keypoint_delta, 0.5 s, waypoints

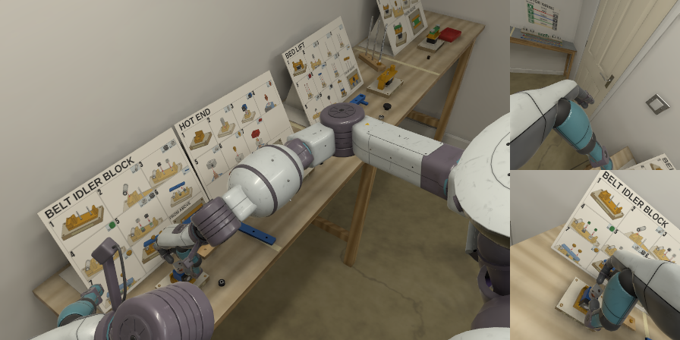R -186 944 718, 1 100 1, -82 0 57, 22, tips 24 29 133, 25 87 135, 9 54 93. L -287 593 348, -42 61 67, 74 -19 64, 119, tips 21 14 152, 30 -130 154, 6 -130 154. Base. Camera 1017, 0 65 76, 100 0 0

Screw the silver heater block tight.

R499500501504501533492501462t500500500i500500500m500500500 L500500500500500500500500500 B500500500
